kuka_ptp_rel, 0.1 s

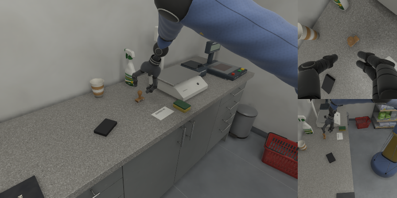R joints 116 2 109 104 59 -3 -15, 695 -757 140, 35 -20 -91, -93 0 -36, 55, tips 0 -40 176, 15 39 178, -15 38 178. Torso joints 702. Camera 640 175 629, 1 -85 -52, -100 -4 3

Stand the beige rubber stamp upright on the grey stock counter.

PTP_REL {A1 -0.39, A2 1.32, A3 0.01, A4 -0.97, A5 0.06, A6 -0.52, A7 -0.50}
GRIP(55.5)
SET_torso({t1 -1.9})
